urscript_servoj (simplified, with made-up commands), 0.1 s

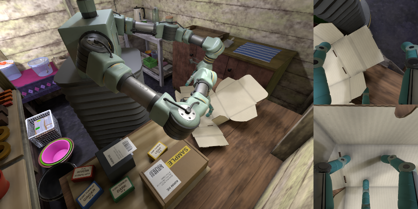R joints 62 44 -77 105 102 -106 37, 465 -225 837, 1 1 -100, 57 82 1, 83, tips 0 -49 147, 43 24 147, -42 25 147. L joints 78 0 -91 47 132 -116 -9, 536 12 876, -30 3 -95, 8 100 0, 142, tips 0 93 140, 80 -46 140, -80 -46 140. Torso joints 397. Base. Camera 203 -729 1435, 6 73 -68, 99 -15 -6
right: servoj([1.0769, 0.7683, -1.3389, 1.8303, 1.7865, -1.8558, 0.6541])
right: rq_move(107)
right: set_thumb([0.000, -0.049, 0.147])
right: set_index([0.043, 0.024, 0.147])
right: set_middle([-0.042, 0.025, 0.147])
left: servoj([1.3667, 0.0055, -1.5799, 0.8251, 2.3107, -2.0313, -0.1521])
left: rq_move(0)
left: set_thumb([0.000, 0.093, 0.140])
left: set_index([0.080, -0.046, 0.140])
left: set_middle([-0.080, -0.046, 0.140])
set_torso([0.397])
set_base([0.000, 0.000, 0.0000])

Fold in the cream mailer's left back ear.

right: servoj([1.0533, 0.7649, -1.3404, 1.8153, 1.7554, -1.8407, 0.6406])
right: rq_move(98)
right: set_thumb([0.000, -0.050, 0.147])
right: set_index([0.043, 0.029, 0.148])
right: set_middle([-0.047, 0.025, 0.148])
left: servoj([1.4062, 0.0605, -1.5977, 1.0294, 2.3669, -2.0291, -0.0058])
set_base([0.000, 0.000, 0.0001])
